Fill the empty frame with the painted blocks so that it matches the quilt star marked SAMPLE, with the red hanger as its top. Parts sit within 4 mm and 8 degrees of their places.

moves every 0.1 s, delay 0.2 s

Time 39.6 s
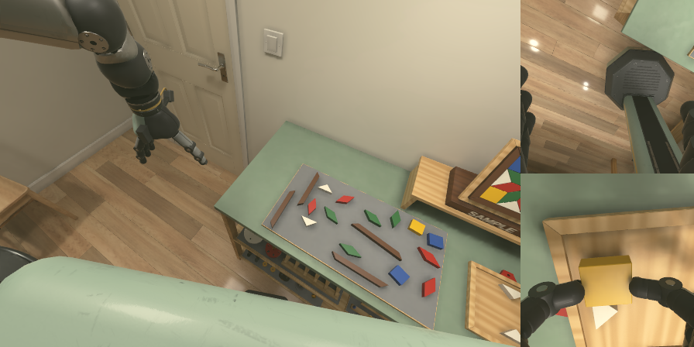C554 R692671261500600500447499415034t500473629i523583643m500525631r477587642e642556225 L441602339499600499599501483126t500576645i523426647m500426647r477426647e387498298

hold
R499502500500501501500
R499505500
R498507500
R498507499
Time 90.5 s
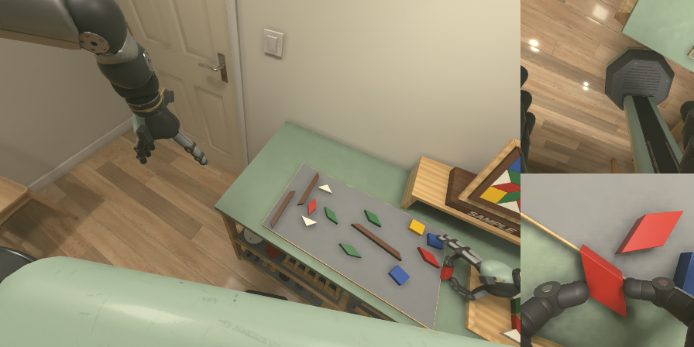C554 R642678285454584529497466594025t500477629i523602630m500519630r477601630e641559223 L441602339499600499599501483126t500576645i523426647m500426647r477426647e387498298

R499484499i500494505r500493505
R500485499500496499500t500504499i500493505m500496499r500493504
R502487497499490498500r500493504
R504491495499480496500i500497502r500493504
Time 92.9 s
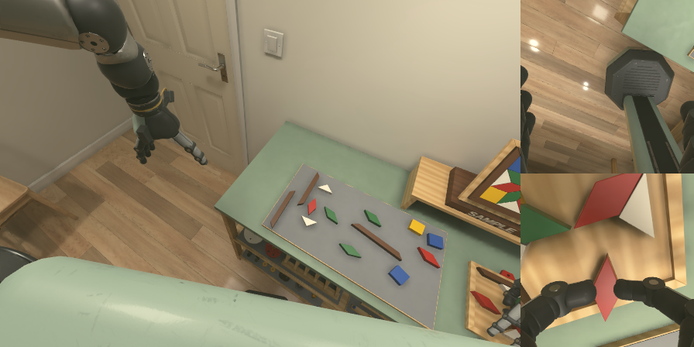C554 R663670260493599488436486424012t500483629i523598633m500512630r477597634e641552218 L441602339499600499599501483126t500576645i523426647m500426647r477426647e387498298

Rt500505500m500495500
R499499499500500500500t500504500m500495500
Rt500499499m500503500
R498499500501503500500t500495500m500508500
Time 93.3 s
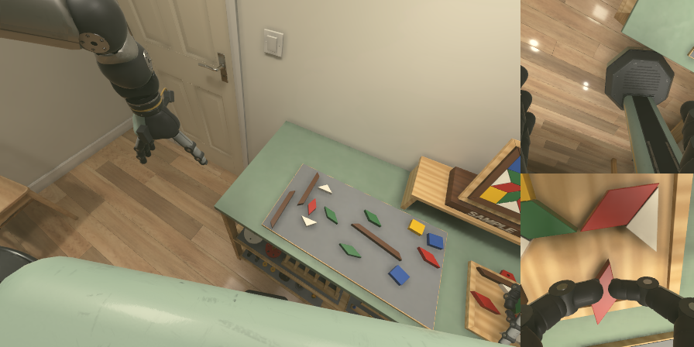C554 R664671259494599489444488418002t500488629i523603629m500508630r477603629e641551217 L441602339499600499599501483126t500576645i523426647m500426647r477426647e387498298

R497499501501507500500t500491500m500511500
R495500502502512500500t500489501m500512500
R494500503503517500500t500488500m500511500
R493501504503520500500m500508500
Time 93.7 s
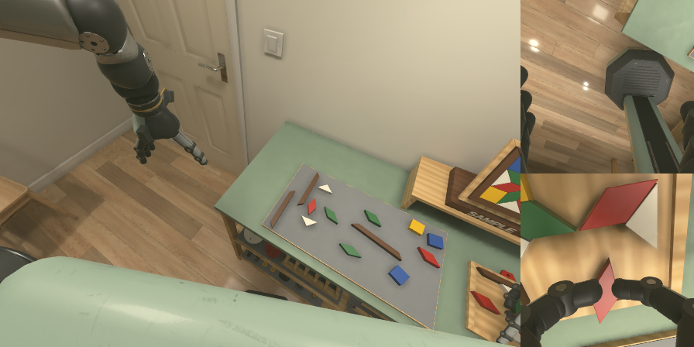C554 R663671260493599490440488421010t500485629i523603629m500513630r477603629e641551217 L441602339499600499599501483126t500576645i523426647m500426647r477426647e387498298

R493501504503521500500
R493500504503521500500
R493500504504521500500t500499500
R493501504504519500500
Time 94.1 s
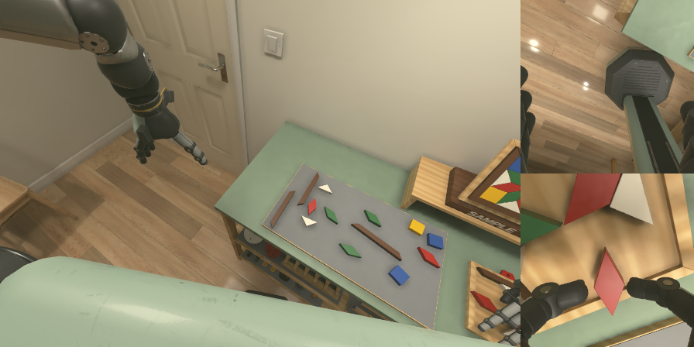C554 R661672262491600497420491440031t500475629i523603629m500524630r477603629e641550215 L441602339499600499599501483126t500576645i523426647m500426647r477426647e387498298

R494501503503516500500
R496504502502511500500
R496508501501506500500
R497509500
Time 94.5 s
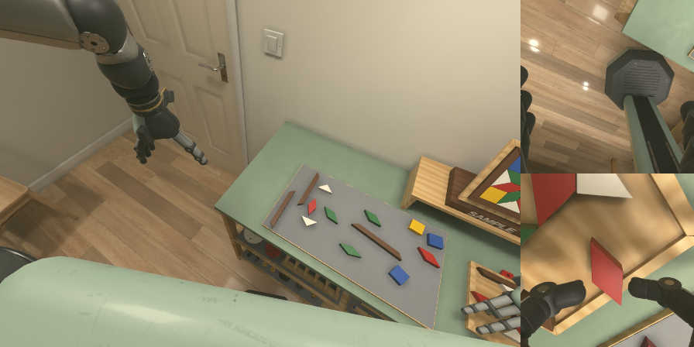C554 R659672264492600504407494465033t500474629i523603629m500524630r477603629e640548212 L441602339499600499599501483126t500576645i523426647m500426647r477426647e387498298

R499507500
R499504499
hold
hold
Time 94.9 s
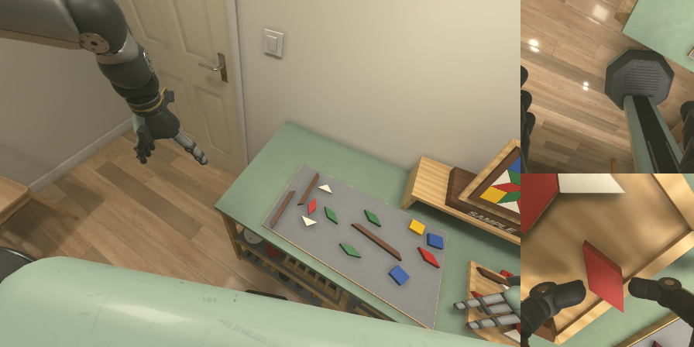C554 R658676264492600505405494470033t500474629i523603629m500524630r477603629e641550214 L441602339499600499599501483126t500576645i523426647m500426647r477426647e387498298

hold
Rt500504500m500497500
Rt500506500m500495500
hold
Rm500495500
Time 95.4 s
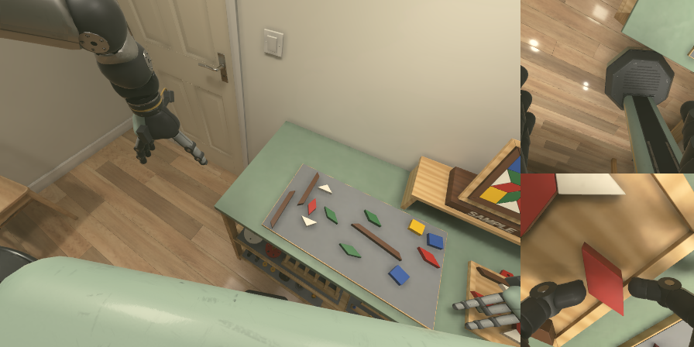C554 R658677264492600505405494469032t500474629i523603629m500524630r477603629e641550214 L441602339499600499599501483126t500576645i523426647m500426647r477426647e387498298

Rt500502500m500495500
Rt500498499m500498499
Rt500501498i500497502m500496497r500498502
Ri500494505r500494505
